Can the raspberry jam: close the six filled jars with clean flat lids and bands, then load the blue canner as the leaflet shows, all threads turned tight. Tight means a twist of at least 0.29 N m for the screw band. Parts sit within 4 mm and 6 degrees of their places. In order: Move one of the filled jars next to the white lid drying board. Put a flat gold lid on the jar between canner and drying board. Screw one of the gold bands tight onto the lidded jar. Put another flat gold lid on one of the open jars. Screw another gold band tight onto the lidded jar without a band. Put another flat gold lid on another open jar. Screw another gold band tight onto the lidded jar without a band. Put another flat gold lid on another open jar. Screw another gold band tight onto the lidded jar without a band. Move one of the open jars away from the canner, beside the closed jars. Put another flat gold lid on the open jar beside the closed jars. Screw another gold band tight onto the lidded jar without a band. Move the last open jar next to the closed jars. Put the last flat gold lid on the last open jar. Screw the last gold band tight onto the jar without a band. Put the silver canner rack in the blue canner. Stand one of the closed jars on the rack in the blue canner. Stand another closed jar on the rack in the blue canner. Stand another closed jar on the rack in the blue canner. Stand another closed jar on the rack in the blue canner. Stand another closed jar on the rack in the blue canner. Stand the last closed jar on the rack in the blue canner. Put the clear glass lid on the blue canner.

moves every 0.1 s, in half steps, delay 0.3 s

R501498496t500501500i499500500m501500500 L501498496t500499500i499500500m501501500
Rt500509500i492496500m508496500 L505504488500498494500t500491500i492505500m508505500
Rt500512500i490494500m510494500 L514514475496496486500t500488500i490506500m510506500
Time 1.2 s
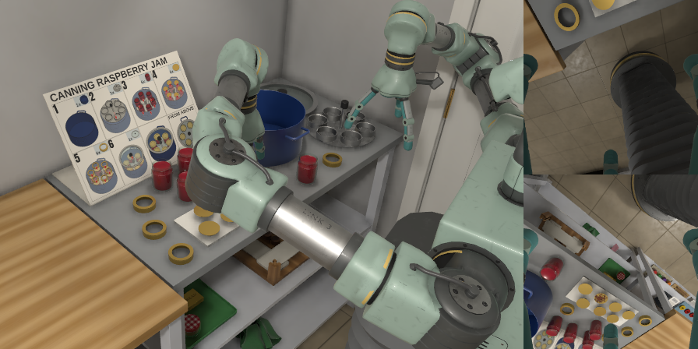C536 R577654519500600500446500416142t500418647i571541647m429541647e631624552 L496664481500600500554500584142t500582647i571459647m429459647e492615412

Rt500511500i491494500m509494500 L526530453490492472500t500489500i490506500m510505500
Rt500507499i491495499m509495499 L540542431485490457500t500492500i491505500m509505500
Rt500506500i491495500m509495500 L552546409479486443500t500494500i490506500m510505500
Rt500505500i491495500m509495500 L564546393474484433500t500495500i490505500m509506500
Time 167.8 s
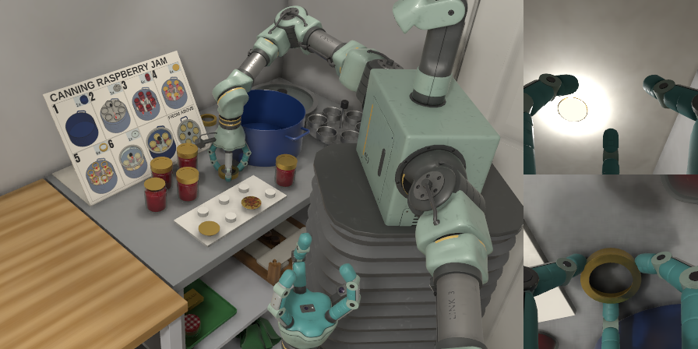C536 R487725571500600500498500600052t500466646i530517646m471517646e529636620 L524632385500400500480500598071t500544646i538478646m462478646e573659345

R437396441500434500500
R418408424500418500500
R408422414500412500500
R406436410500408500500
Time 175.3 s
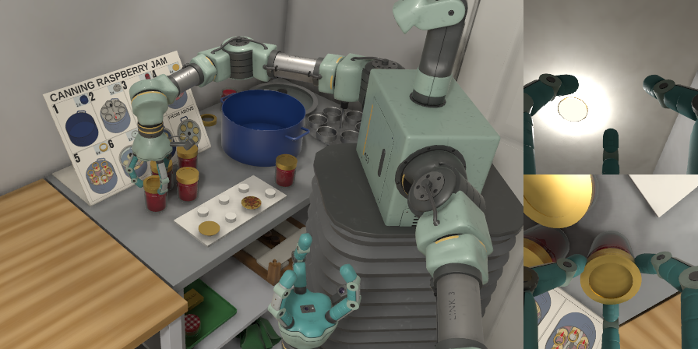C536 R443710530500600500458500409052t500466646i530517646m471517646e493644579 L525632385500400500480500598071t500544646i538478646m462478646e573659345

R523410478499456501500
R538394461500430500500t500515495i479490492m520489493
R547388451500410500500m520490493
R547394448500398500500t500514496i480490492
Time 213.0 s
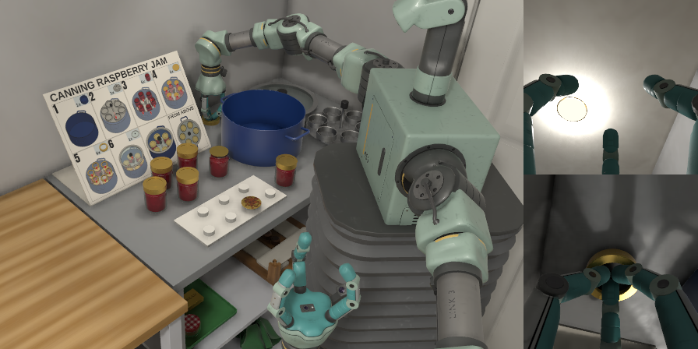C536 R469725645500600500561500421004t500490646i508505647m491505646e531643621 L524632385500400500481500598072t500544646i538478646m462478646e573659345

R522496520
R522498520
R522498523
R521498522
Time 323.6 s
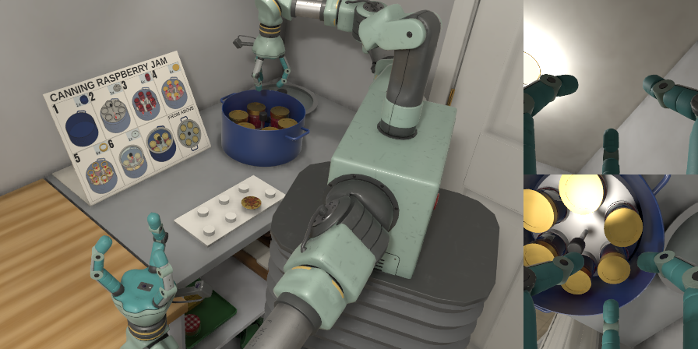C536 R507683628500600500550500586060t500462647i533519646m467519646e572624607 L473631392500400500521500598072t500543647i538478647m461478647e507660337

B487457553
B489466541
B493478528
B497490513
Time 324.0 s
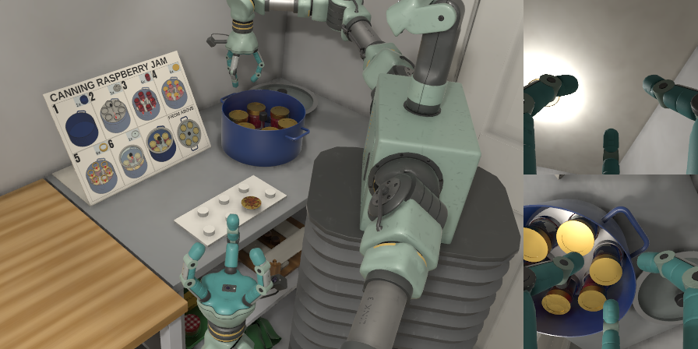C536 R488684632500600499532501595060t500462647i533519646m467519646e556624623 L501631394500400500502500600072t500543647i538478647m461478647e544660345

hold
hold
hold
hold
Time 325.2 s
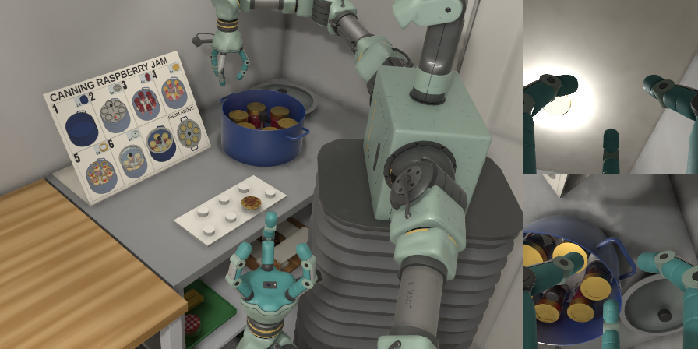C536 R481683632500600500525500597060t500462647i533519646m467519646e552624627 L511632395500400500495500600072t500543647i538478647m461478647e554660349

R504478501t500505500i496498500m504497500
R510472509500502500500t500501500i499500500m501499500
R521474522500504500500t500505499i494496499m506496499
R540490542500510500500t500501500i499499500m502499500
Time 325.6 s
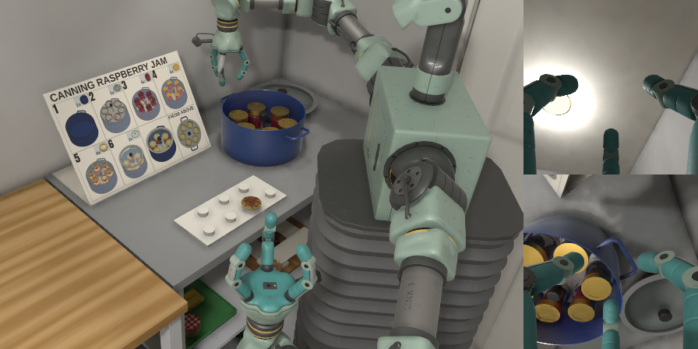C536 R481683632500600500525500597059t500463647i532519646m467519646e552624627 L511632395500400500495500600072t500543647i538478647m461478647e554660349

R559508563500516500500t500505499i494496499m506497499
R578528584500524500500t500499501i501501501m499501501
R586540596500530500500
R590550600500536500500
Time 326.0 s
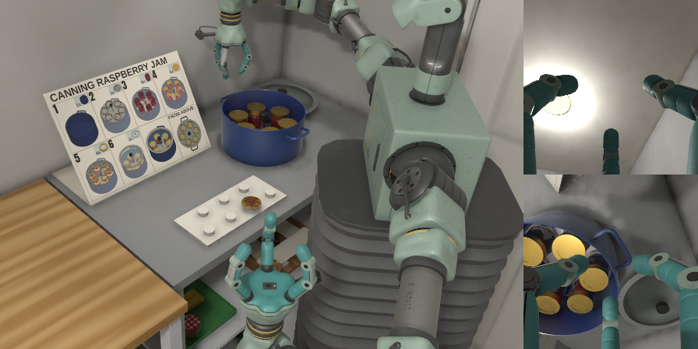C536 R484679635500600500528500596048t500468646i527516646m472516646e555623628 L511632395500400500495500600072t500543647i538478647m461478647e554660349

R590556600500540500500
R590560597501540499500
R589562596501540499500
R586566593503538500500
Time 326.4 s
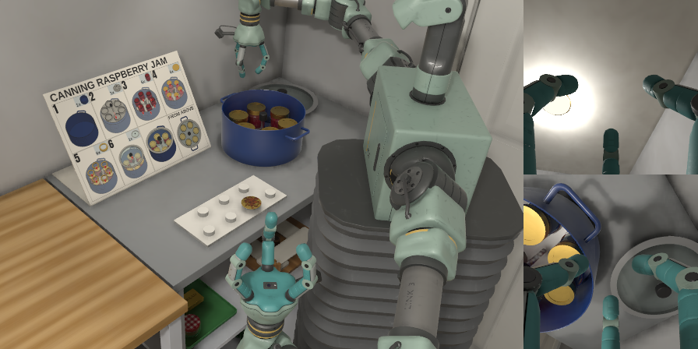C536 R501687654500600499547501588050t500467647i528516647m472516647e570631633 L511632395500400500495500600072t500543647i538478647m461478647e554660349

R584568592503534500500
R575566581501528501500
R563560567501522501500
R545548546501514501500
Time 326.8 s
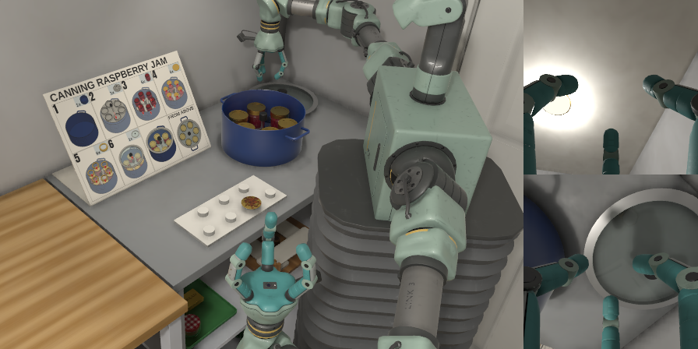C536 R516700671500600499567501574050t500467647i528517647m471517647e577637634 L511632395500400500495500600072t500543647i538478647m461478647e554660349

R527534527501508499500
R512518511501504499500
hold
hold
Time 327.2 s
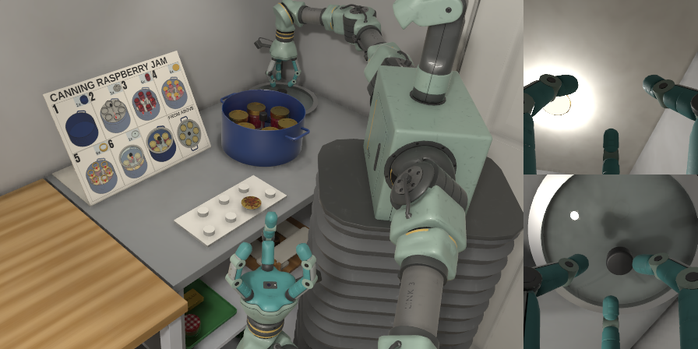C536 R527711683500600499576501565050t500467647i528517647m471517647e576639634 L511632395500400500495500600072t500543647i538478647m461478647e554660349

hold
R503502500
R503510500
R501522499
R501530499
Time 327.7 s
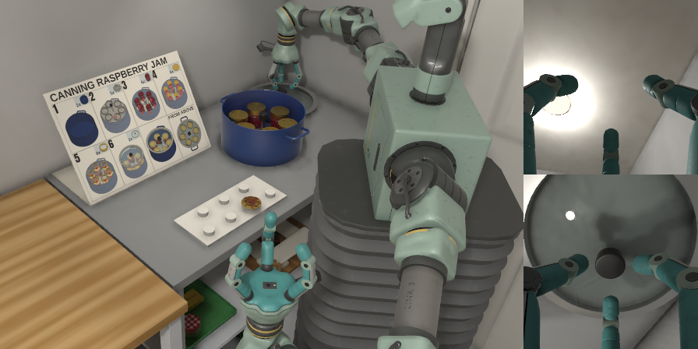C536 R528713684500600500577500564050t500467647i528517647m471517647e575639634 L511632395500400500495500600072t500543647i538478647m461478647e554660349

R501530499
R501524499
R501514499
R501508499
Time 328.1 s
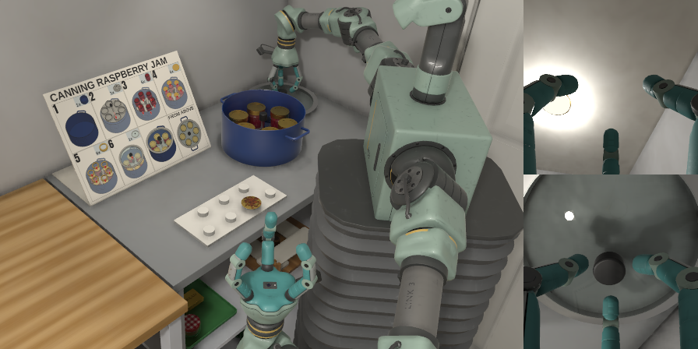C536 R528717684501600500577500564050t500467647i528517647m471517647e573640634 L511632395500400500495500600072t500543647i538478647m461478647e554660349

R501504499
R503502497t500502499i498499499m502499499
Ri499499500m502499500
Rt500505500i496497500m504498500
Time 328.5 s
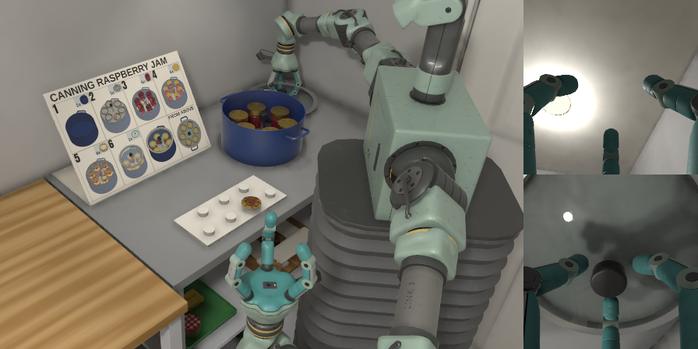C536 R528721684500600500577500564050t500467647i528517647m471517647e572641634 L511632395500400500495500600072t500543647i538478647m461478647e554660349

Ri496497500m504498500
Rt500504500i495497500m505497500
Rt500505500i495497500m504497500
Rt500505500i495498500m504497500
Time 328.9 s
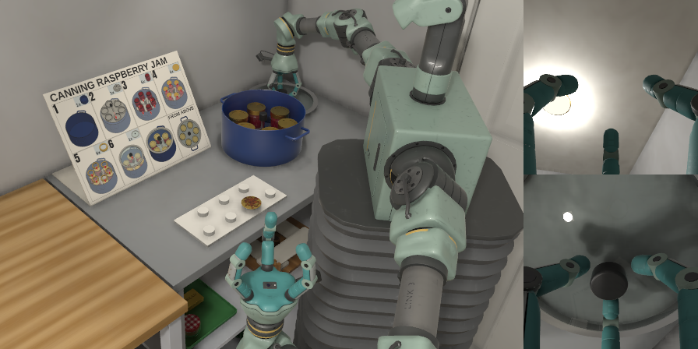C536 R528721684500600500577500564044t500470647i526515647m474515647e572641634 L511632395500400500495500600072t500543647i538478647m461478647e554660349

Rt500502500i495497500m505497500
Rt500499500i495497500m501500500
Rt500506498i493496497m507496497
Rt500516493i483490490m518490490
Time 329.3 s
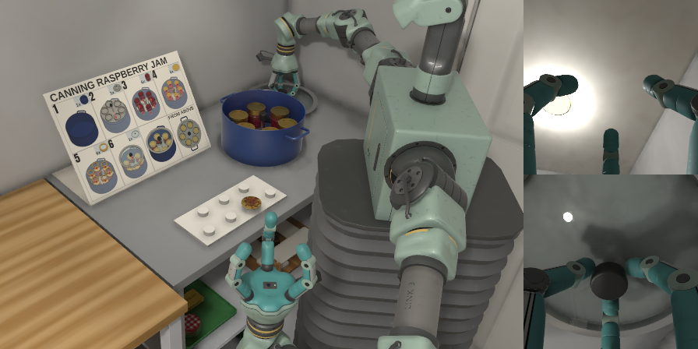C536 R528721684500600500577500564034t500475647i521512647m478512647e572641634 L511632395500400500495500600072t500543647i538478647m461478647e554660349

Rt500520491i479488487m521488488
R501494499t500518492
R501480499t500518492
R501460499i480488488m521487488
R501428496t500521491i477486486m524486486
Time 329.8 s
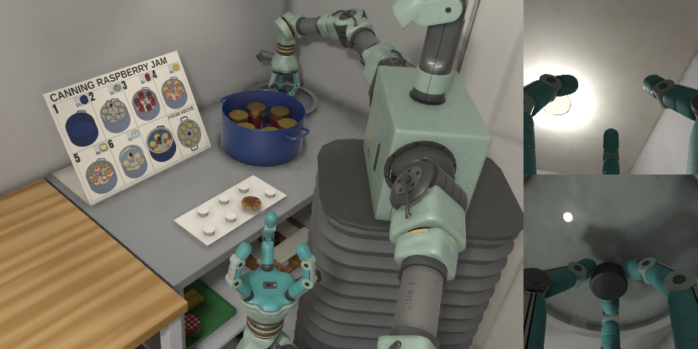C536 R528721684500600500577500564029t500476646i518511646m480511646e572641634 L511632395500400500495500600072t500543647i538478647m461478647e554660349

R503400497t500523489i475484483m526484483
R501380496t500524488i473484481m528483482
R501372496
R500378492m527483482
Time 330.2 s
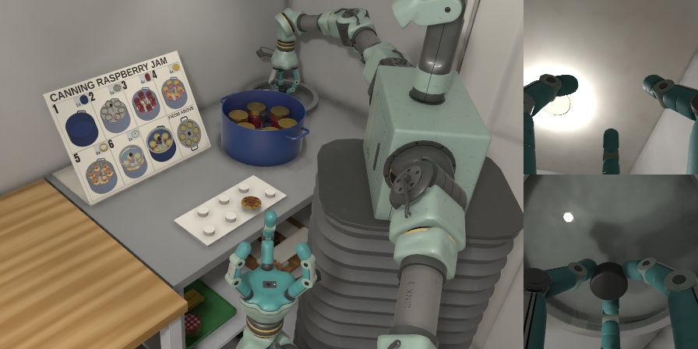C536 R528714685500600500577500564029t500477646i518511646m480512646e576639634 L511632395500400500495500600072t500543647i538478647m461478647e554660349

R498394482
R490418454
R485438422500500500500
R479454395
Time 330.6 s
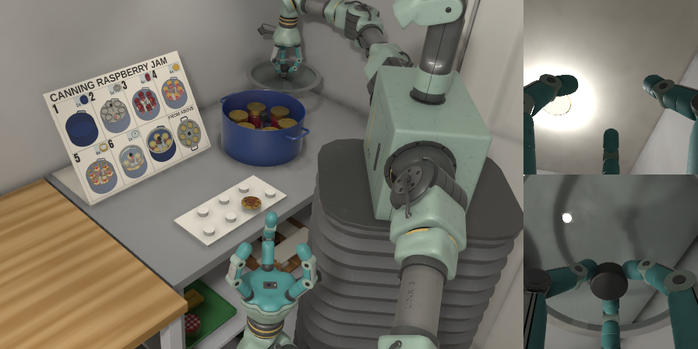C536 R528696684500600500577500564029t500477646i518511646m481511646e578637634 L511632395500400500495500600072t500543647i538478647m461478647e554660349

R475464381
R474474374
R473480371i474483482
R473484371
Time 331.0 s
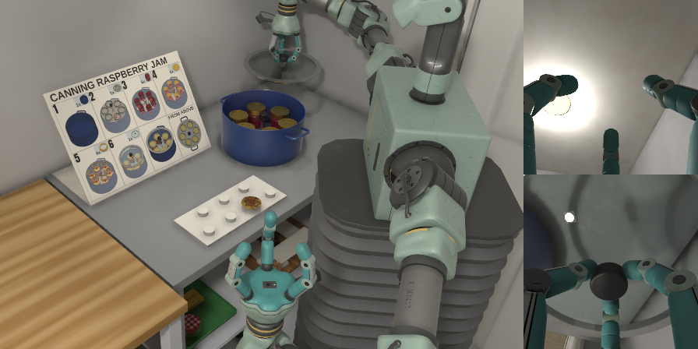C536 R524683670500600500577500564029t500477646i518511646m480511646e584639635 L511632395500400500495500600072t500543647i538478647m461478647e554660349

R473486371
R473492371
R473496371
R473500371
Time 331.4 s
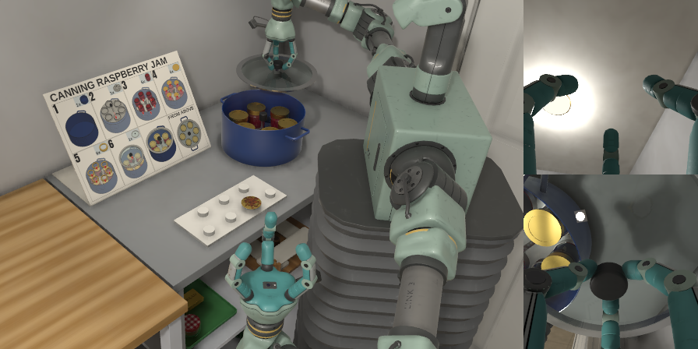C536 R519681648500600501577500564029t500477646i518511646m480511646e586640635 L511632395500400500495500600072t500543647i538478647m461478647e554660349

R474504377
R479512398
R486518426
R493522456
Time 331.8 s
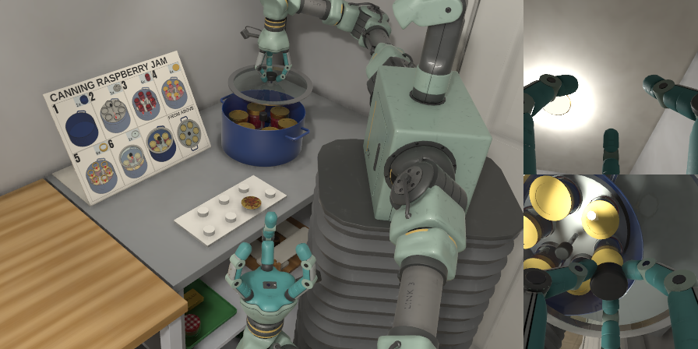C536 R514681626500600501577499564029t500477646i518511646m480511646e581637634 L511632395500400500495500600072t500543647i538478647m461478647e554660349

R497520479
R501512493
hold
hold
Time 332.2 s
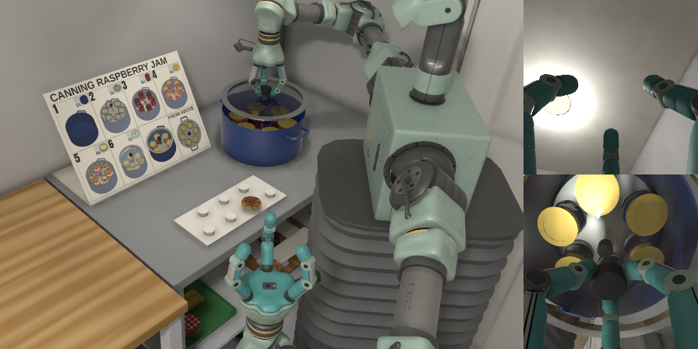C536 R511685613500600501577499564029t500477646i518511646m480511646e577636634 L511632395500400500495500600072t500543647i538478647m461478647e554660349

hold
hold
R503498497
R501502496
R501506496
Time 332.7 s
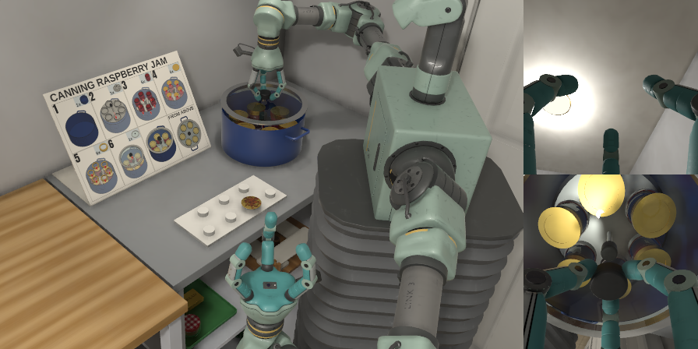C536 R511687613500600500577500564029t500477646i518511646m481511646e577636634 L511632395500400500495500600072t500543647i538478647m461478647e554660349

R503506497i474482482m527482482
R501506499
R503506500
R503506500
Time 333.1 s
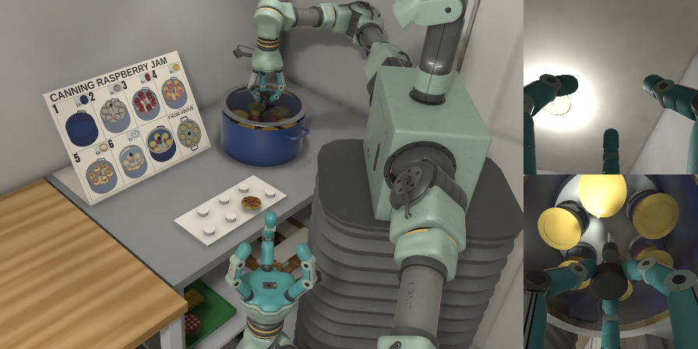C536 R511688613500600500577500564029t500477646i518511646m480511646e577636634 L511632395500400500495500600072t500543647i538478647m461478647e554660349

R504506498
R503506497
R501510499t500518492i480486488m520486488
Rt500506498i493495497m507495497
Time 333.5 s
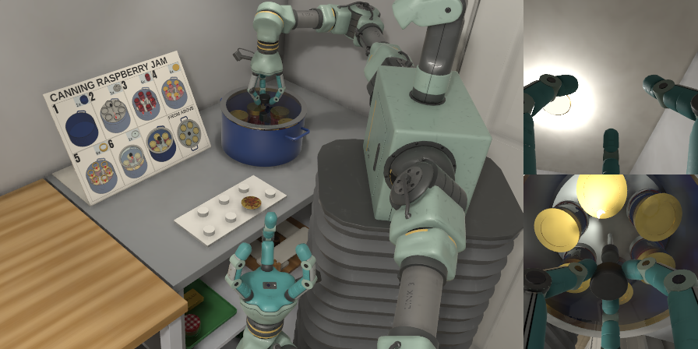C536 R511690613500600500577500564029t500476646i518510646m481511646e577637634 L511632395500400500495500600072t500543647i538478647m461478647e554660349

Rt500499500i501500500m499500500
Rt500498500i502501500m498501500
Rt500497500i502501500m498501500
Rt500497500i503502500m497502500
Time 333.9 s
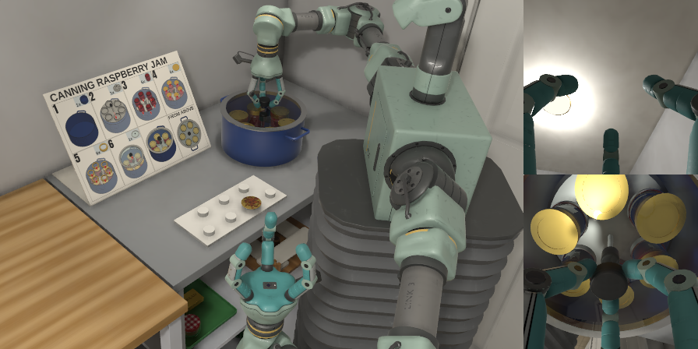C536 R511692613500600500577500564030t500475647i519511647m480511646e577637634 L511632395500400500495500600072t500543647i538478647m461478647e554660349

Rt500495500i506503500m495503500
Rt500497500i505503500
hold
Ri502501500
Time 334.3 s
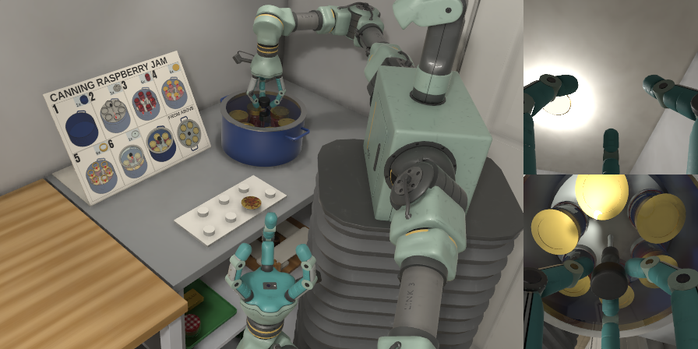C536 R510692613500600500577500564038t500472647i522513647m477513647e577637634 L511632395500400500495500600072t500543647i538478647m461478647e554660349

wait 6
R503480500
R504460498t500496500i503502500m497502500
R507436493t500488500i510506500m490506500
R510422480t500484500i514508500m486508500
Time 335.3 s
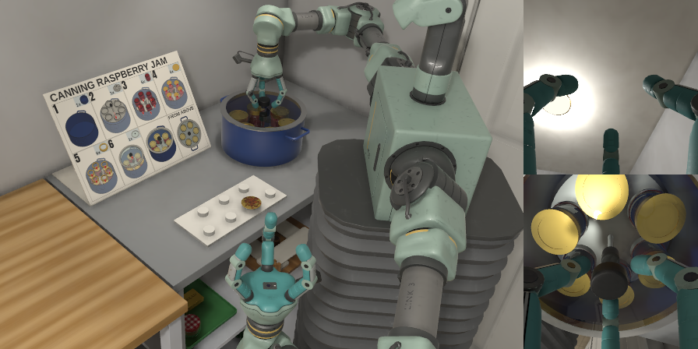C536 R510692613500600500577500564046t500469647i527515647m473515647e577637634 L511632395500400500495500600072t500543647i538478647m461478647e554660349

R522406455
R532400432e483466495
R540406417500500500500
R542422414t500499500
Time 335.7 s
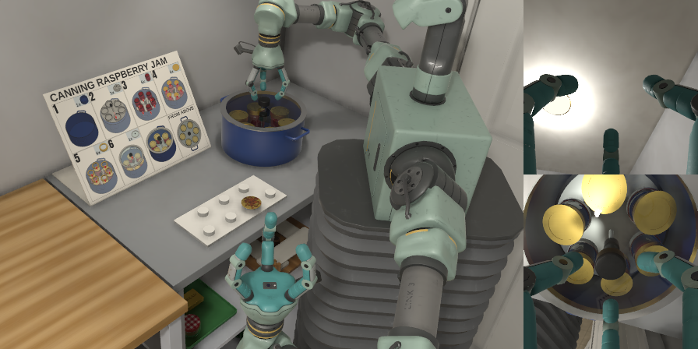C536 R511683611500600500577500564066t500458647i535520647m465520647e577635634 L511632395500400500495500600072t500543647i538478647m461478647e554660349

R537448426
R528472445
R519494466
R512506481
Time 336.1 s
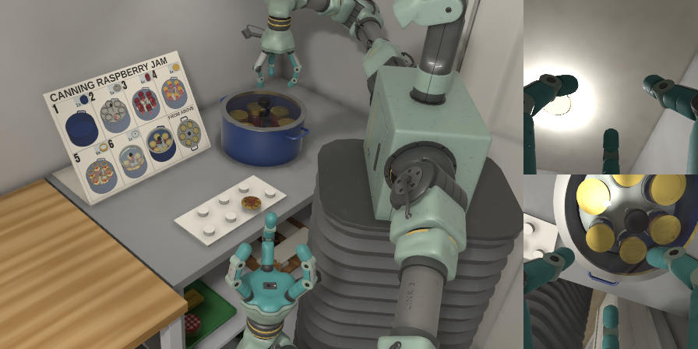C536 R517667598499600500577500564079t500453647i541524647m459524647e574630633 L511632395500400500495500600072t500543647i538478647m461478647e554660349

hold
hold
R503500500
hold
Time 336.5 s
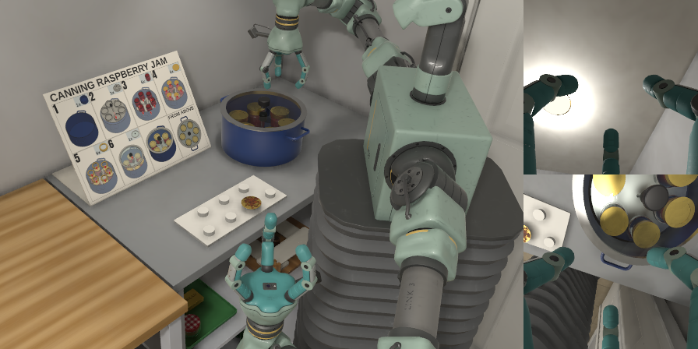C536 R521664590500600500577500564079t500452647i541524647m459524647e572627633 L511632395500400500495500600072t500543647i538478647m461478647e554660349

hold
hold
hold
hold
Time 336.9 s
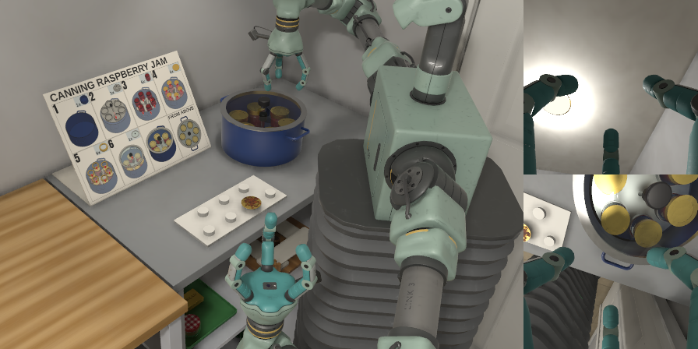C536 R521665590500600500577500564079t500452647i541524647m459524647e572628633 L511632395500400500495500600072t500543647i538478647m461478647e554660349

hold
hold
hold
hold
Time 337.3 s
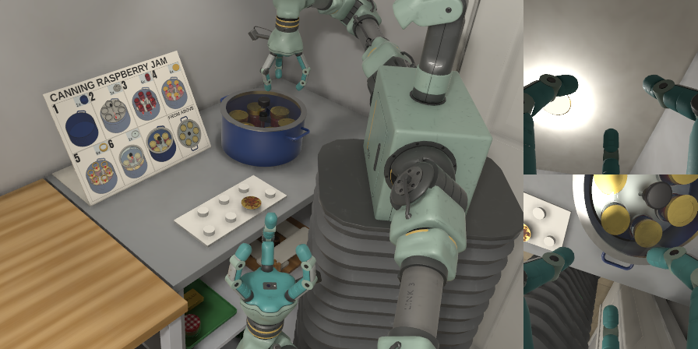C536 R521665590500600500577500564079t500452647i541524647m459524647e572628633 L511632395500400500495500600072t500543647i538478647m461478647e554660349

done
